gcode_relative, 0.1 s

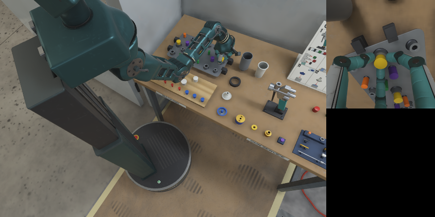R 585 108 45, 0 0 -100, -91 40 0, 25, tips 0 -22 151, 18 10 151, -17 10 151. Base. Camera 44 -425 981, 11 43 -90, 86 -49 -13

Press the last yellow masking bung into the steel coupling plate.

G91 G1 X-1.0 Y-0.7 Z7.7 A0.0 B0.0 C0.0 S25.4
M100 (index) 1.0 0.3 0.5
M100 (middle) -1.5 0.6 0.5
